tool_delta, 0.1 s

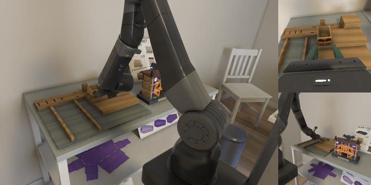R -157 449 860, -50 57 65, 79 0 62, 52. Base. Camera 547, 3 45 89, 100 -7 0

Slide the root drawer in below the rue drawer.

R499501500 B500500500
